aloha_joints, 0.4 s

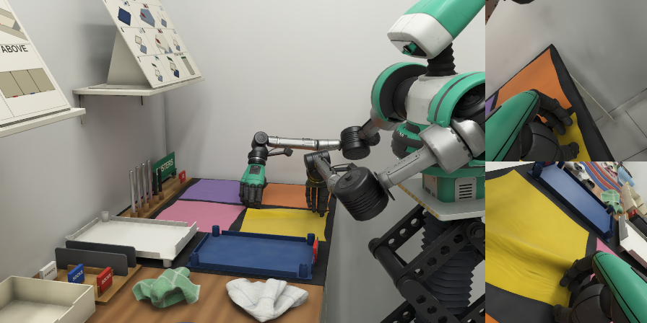R joints 18 48 -8 87 84 -83 -72, 454 -332 15, 1 0 -100, 26 96 1, 27, tips 15 29 125, 21 71 126, 4 72 126, -12 58 122, -28 59 109. L joints 57 -8 -87 83 64 -57 -20, 252 -272 16, -1 -1 -100, 27 96 -1, 21, tips 15 -31 125, 21 -70 126, 4 -63 125, -12 -54 121, -27 -60 109. Torso joints 269. Base. Camera 582 1177 556, -5 -97 -25, -100 5 0
[1.003, -0.132, -1.518, 1.443, 1.117, -0.995, -0.357, 0.22, 0.015, -0.031, 0.125, 0.021, -0.070, 0.126, 0.004, -0.063, 0.125, -0.012, -0.054, 0.121, -0.027, -0.060, 0.109, 0.322, 0.830, -0.136, 1.518, 1.460, -1.447, -1.265, 0.28, 0.015, 0.029, 0.125, 0.021, 0.071, 0.126, 0.004, 0.072, 0.126, -0.012, 0.058, 0.122, -0.028, 0.059, 0.109, 0.269, 0.000, 0.000, 0.000]

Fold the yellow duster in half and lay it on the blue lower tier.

[1.001, -0.135, -1.521, 1.429, 1.120, -0.995, -0.364, 0.08, 0.016, -0.043, 0.122, 0.021, -0.064, 0.125, 0.004, -0.061, 0.125, -0.012, -0.061, 0.122, -0.027, -0.063, 0.109, 0.326, 0.826, -0.143, 1.507, 1.455, -1.445, -1.270, 0.10, 0.015, 0.038, 0.124, 0.021, 0.071, 0.126, 0.004, 0.071, 0.125, -0.012, 0.050, 0.122, -0.028, 0.051, 0.109, 0.268, 0.000, 0.000, 0.000]
